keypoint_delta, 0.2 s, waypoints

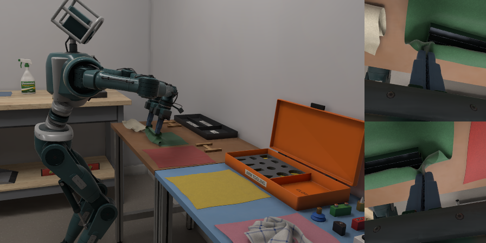R -110 460 1758, -27 96 -9, 37 1 -93, 2. L -167 458 1900, -25 96 -10, 38 0 -93, 2. Base. Camera 526, 1 23 97, 100 -3 0

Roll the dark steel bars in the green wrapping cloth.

R523516509485493489482493497 L523515509481494497485493489 B500500500
